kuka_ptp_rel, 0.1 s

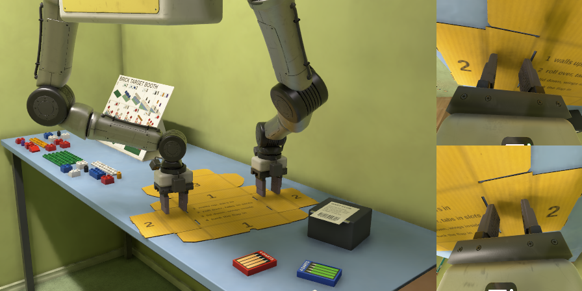R joints 31 7 -65 51 34 -65 -16, 458 -63 28, 0 0 -100, 87 -49 0, 40. L joints -8 18 -52 94 5 -75 113, 195 85 28, -1 0 -100, 87 -49 0, 40. Torso joints 721. Base. Camera -772 -730 556, 79 55 -27, 57 -82 1

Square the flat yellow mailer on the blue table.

R: PTP_REL {A1 0.08, A2 -0.76, A3 0.01, A4 -1.82, A5 0.06, A6 1.00, A7 -0.55}
L: PTP_REL {A1 0.11, A2 -0.23, A3 0.02, A4 -0.93, A5 -0.03, A6 0.66, A7 -0.12}
